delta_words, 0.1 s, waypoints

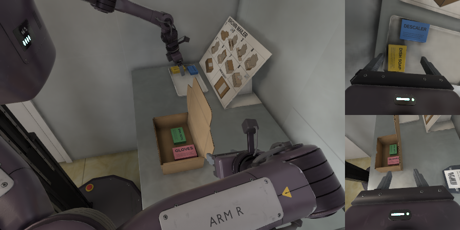R 124 466 305, -18 71 69, 98 6 19, 60. L 23 629 1001, 24 97 8, 34 0 -94, 105. Base. Camera 1456, -2 71 71, 100 2 0

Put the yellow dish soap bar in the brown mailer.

R near 1 tipaway 0 L down 1 near 1 tipaway 0 close 34 B500500500
